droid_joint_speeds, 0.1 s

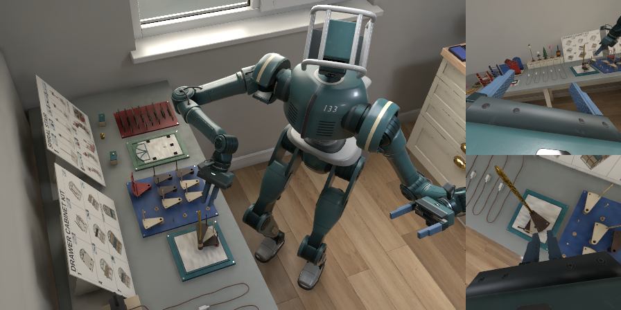R joints 75 42 -75 114 -128 84 65, 520 -141 156, 54 4 -84, 7 -100 0, 16. L joints -17 29 69 122 112 -79 115, 319 435 287, 86 -51 -7, -49 -77 -41, 110. Torso joints 372. Base. Camera 1294 454 1411, -58 -38 -73, -58 82 4

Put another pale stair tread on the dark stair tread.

[-0.11, 0.51, 0.12, -0.25, 0.23, -0.56, -0.82, 0.86, 0.00, 0.00, 0.00, 0.00, 0.00, 0.00, 0.00, 0.00, 0.000, 0.000, 0.000, 0.00]
